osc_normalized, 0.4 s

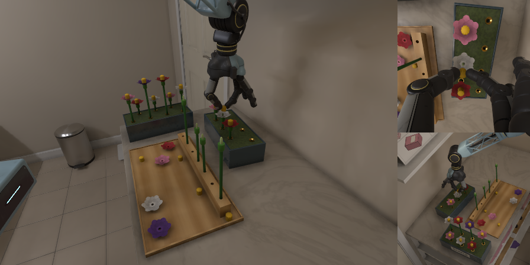R 740 402 181, 1 14 -99, 99 11 3, 9, tips 0 -19 175, 30 99 175, 0 14 177, -30 100 175. Camera 543 -266 479, 13 85 -51, 98 -18 -5

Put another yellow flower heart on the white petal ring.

[-0.001, 0.060, -0.058, 0.000, 0.000, 0.000, 1.00, 0.000, 0.000, 0.000, 0.000, 0.000, 0.000, 0.000, 0.000, 0.000, 0.000, 0.000, 0.000]
